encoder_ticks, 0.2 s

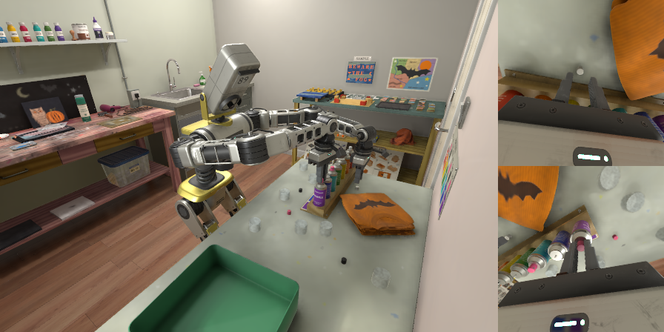R joints 104 1 -93 69 -77 92 -95, 467 54 150, 2 1 -100, -30 -95 -1, 14. L joints 92 40 -96 65 -86 87 23, 559 292 56, 1 -1 -100, -4 -100 1, 31. Torso joints 318. Base. Camera 718 -777 632, -51 73 -45, 83 56 -4
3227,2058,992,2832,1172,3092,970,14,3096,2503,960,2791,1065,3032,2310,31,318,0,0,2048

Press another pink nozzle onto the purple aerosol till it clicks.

3203,2055,976,2832,1164,3078,967,0,3096,2499,961,2781,1066,3034,2305,31,316,0,0,2048
